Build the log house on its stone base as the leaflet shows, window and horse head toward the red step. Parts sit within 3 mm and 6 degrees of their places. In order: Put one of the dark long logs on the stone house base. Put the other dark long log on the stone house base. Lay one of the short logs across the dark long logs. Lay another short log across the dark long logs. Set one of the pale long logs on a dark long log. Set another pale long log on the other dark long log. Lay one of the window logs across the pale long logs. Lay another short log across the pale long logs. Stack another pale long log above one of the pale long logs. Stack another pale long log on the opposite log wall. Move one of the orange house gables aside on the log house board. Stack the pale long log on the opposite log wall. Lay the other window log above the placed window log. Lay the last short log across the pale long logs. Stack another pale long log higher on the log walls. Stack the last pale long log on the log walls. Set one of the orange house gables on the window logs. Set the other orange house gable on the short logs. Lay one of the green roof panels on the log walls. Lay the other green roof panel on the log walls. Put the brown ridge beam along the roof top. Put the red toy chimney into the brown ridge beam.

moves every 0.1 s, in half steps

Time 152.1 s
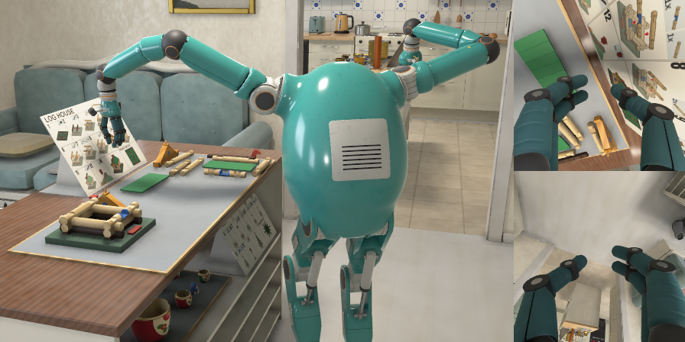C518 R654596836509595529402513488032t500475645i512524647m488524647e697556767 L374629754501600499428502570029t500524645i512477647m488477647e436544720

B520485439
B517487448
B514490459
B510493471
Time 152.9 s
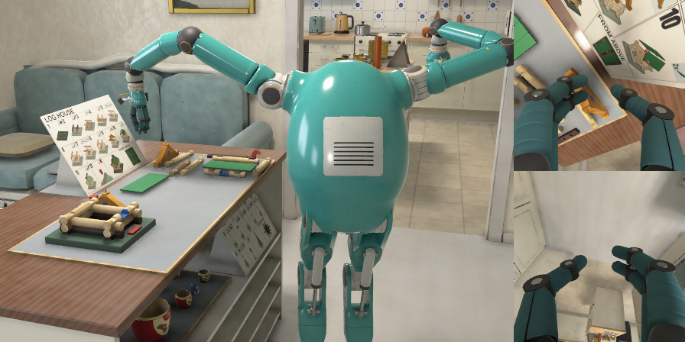C518 R676596828514595527401513505032t500475645i512524647m488524647e709556752 L387629793501600499441502580029t500524645i512477647m488477647e444544755

hold
hold
L515496505502494501500t500498500i500502500m500502500
L532494511501488503500t500497499i500503499m500503499
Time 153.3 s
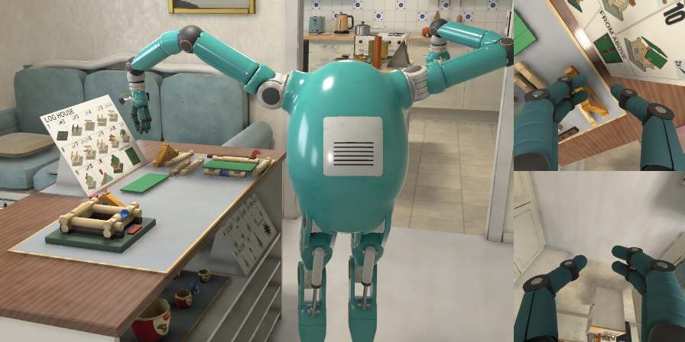C518 R676596829514595527401513505032t500475645i512524647m488524647e709556752 L389629794500600500438501579028t500523645i512478647m488478647e444543754

L549496517502482505500t500499500i500502500m500502500
L565504522502478505500
L574512527504474506500
L579520529505470504500
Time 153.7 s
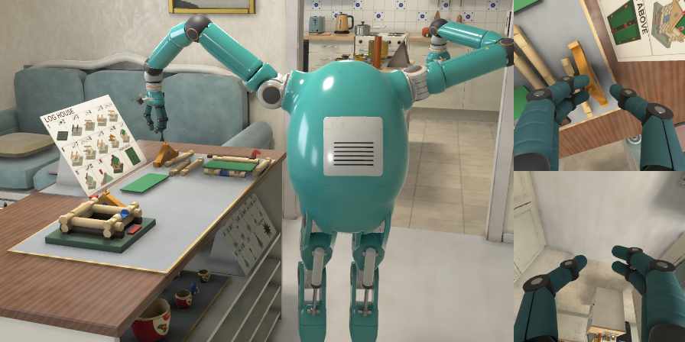C518 R676596828514595527401513505032t500475645i512524647m488524647e709556752 L403631800495600501425496567026t500522645i512479647m488479647e451535754

L581526530506470505500
L580532528506472505500
L578542527505472504500
L570548525505474504500e517494535
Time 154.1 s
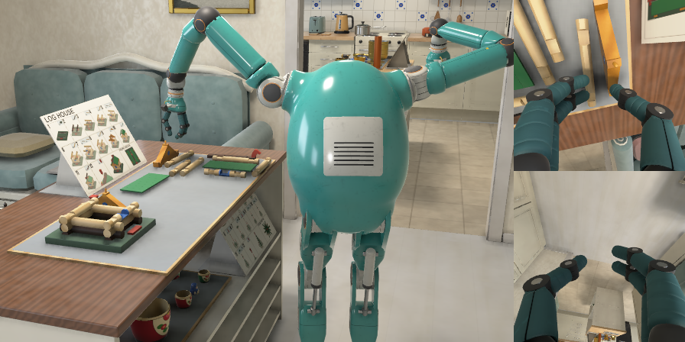C518 R676596828514595527401513505032t500475645i512524647m488524647e709556752 L420639806490599503413490549026t500522645i512479647m488479647e458529760

L555552520505480503500e503506530
L538550514504486502500e497512530
L521544508502492501500
L509532504
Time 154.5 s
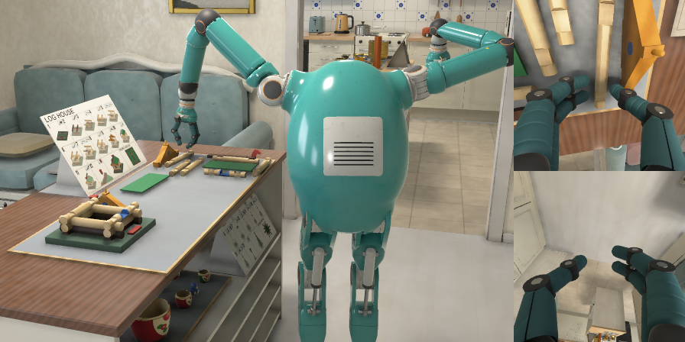C518 R676596829514595527401513505032t500475645i512524647m488524647e709556752 L427649808488599505410487541026t500522645i512479647m488479647e458531767

L504516502
hold
L500500500
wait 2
L500500500500498500500
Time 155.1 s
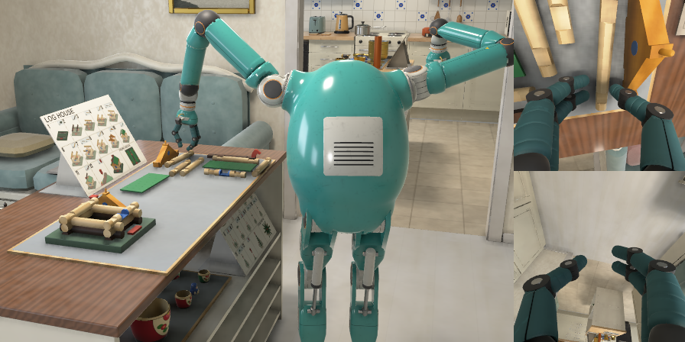C518 R676596828514595527401513505032t500475645i512524647m488524647e709556752 L427650808489599505410488541026t500522645i512479647m488479647e457532768

L497504501
L494512504
L490524506
L489534508
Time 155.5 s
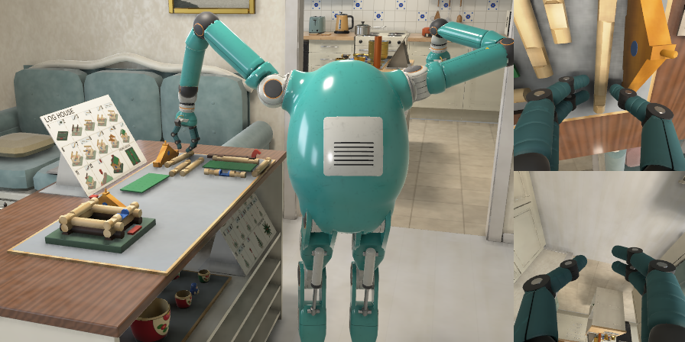C518 R676596828514595527401513505032t500475645i512524647m488524647e709556752 L426653809489599505409488540026t500522645i512479647m488479647e456534769

L490534506
L496530503
L497520501
L499514502
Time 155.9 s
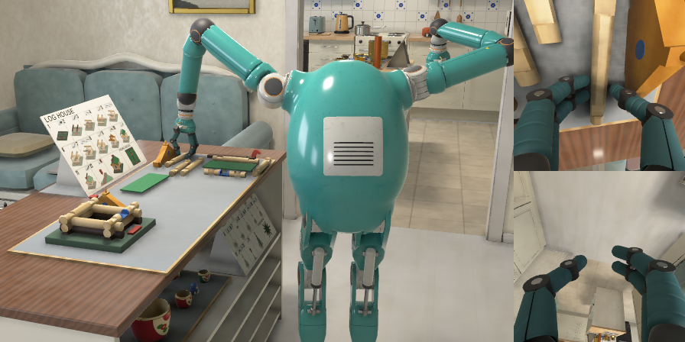C518 R676596828514595527401513505032t500475645i512524647m488524647e709556752 L425659810489599505409488540026t500522645i512479647m488479647e453539771

L499508502
hold
hold
hold
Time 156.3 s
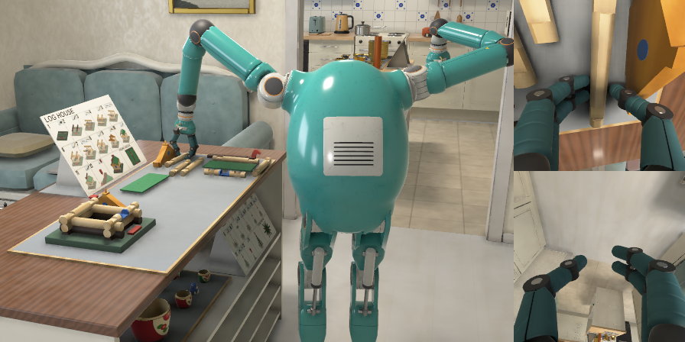C518 R676596828514595527401513505032t500475645i512524647m488524647e709556752 L425660810489599505409488540026t500522645i512479647m488479647e452540772

Lt500496500i500505500m500506500
hold
Lt500495500i500505500m500506500
Lt500501500i500505500m500501499
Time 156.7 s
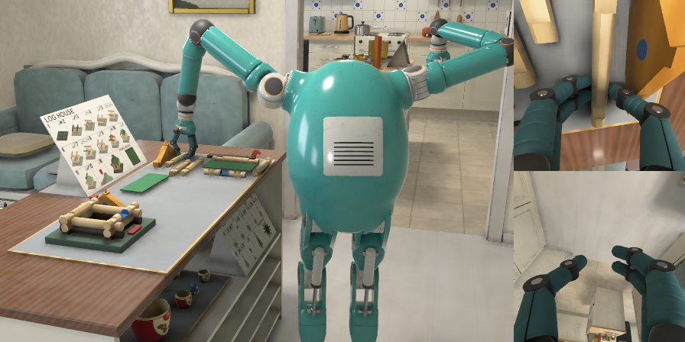C518 R676596828514595527401513505032t500475645i512524647m488524647e709556752 L425660810489599505409488540019t500520646i512483647m488483647e452540772

Lt500498499i500502499m500503499
Lt500494498i500504498m500506498
Lt500488496i500506497m500508497
Lt500488496i500507497m500508497
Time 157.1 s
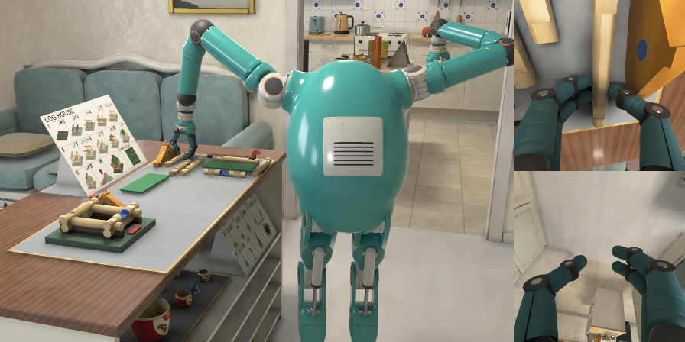C518 R676596828514595527401513505032t500475645i512524647m488524647e709556752 L425660810488599505409488540018t500519645i512484646m488485647e452540772

L500496500m500508497
L500486500i500507498
L500472500
L501460498
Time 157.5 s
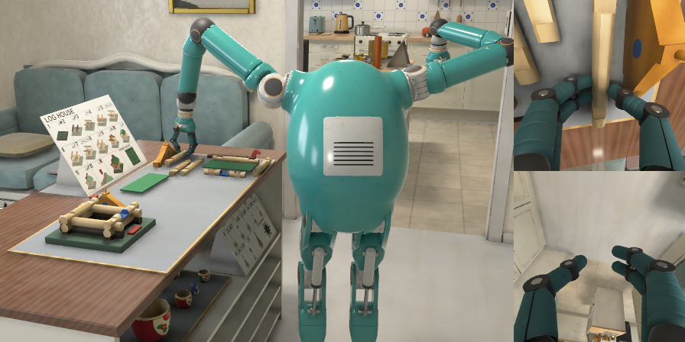C518 R676596829514595527401513505032t500475645i512524647m488524647e709556752 L424657810488599505409487540017t500518645i512484646m488485646e453537771

L501446498
L500430500
L500424500e523462462
L500428500500502500500e514472453
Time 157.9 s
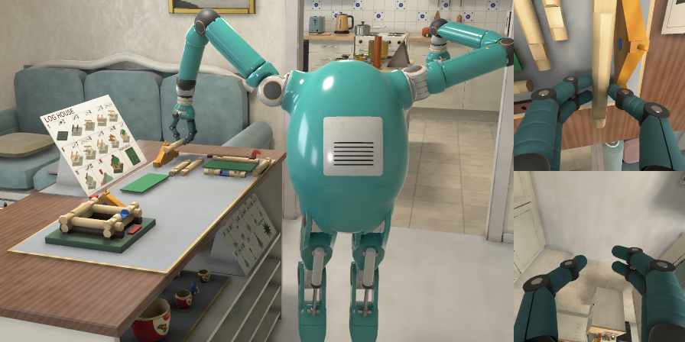C518 R676596829514595527401513505032t500475645i512524647m488524647e709556752 L425643810488599505409487540017t500518645i512484646m488485646e458530764

L500440500e504482455
L498454499e500490462
L498472499e498496477
Le498500490
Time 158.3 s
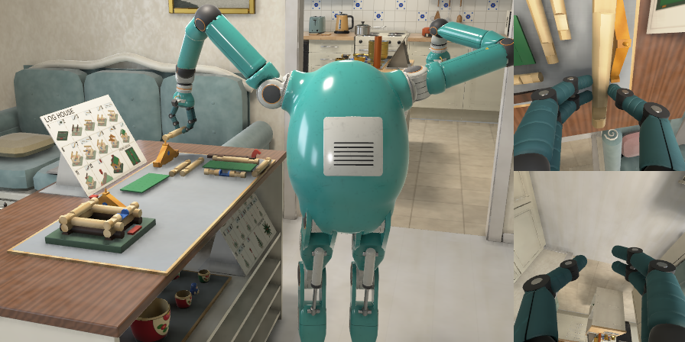C518 R676596828514595527401513505032t500475645i512524647m488524647e709556752 L425633810488599505410487541017t500518645i512484646m488485646e459527756

hold
hold
hold
B499501503
